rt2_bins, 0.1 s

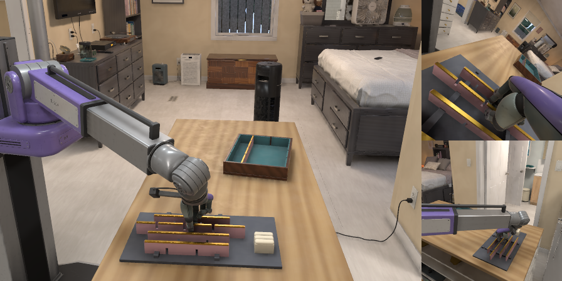R 635 -250 37, 0 0 -100, -17 98 0, 0, tips 15 40 121, 23 55 121, 6 55 122, -9 30 73, -16 30 64. Base. Camera 894 -1112 618, -22 91 -35, 97 24 0

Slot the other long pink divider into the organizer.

0 128 128 128 128 128 128 255 128 128 128 128 128 128 128 128 128 128 128 127 128 128 128 128 128 128
